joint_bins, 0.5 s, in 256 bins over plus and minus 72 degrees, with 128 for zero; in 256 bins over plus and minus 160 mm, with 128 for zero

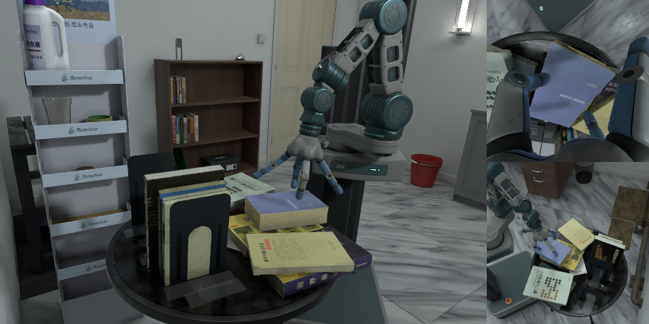R joints -35 96 5 143 -4 21 -69, 356 -149 120, 15 -13 -98, 98 17 13, 91, tips 0 -53 158, 124 0 138, 0 57 158, -124 0 138. Torso joints 533. Camera 1321 -129 508, -93 -18 -31, -20 98 3

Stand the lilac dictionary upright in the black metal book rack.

99 151 123 137 130 107 164 123 128 131 128 128 128 127 128 127 128 128 128 128 129
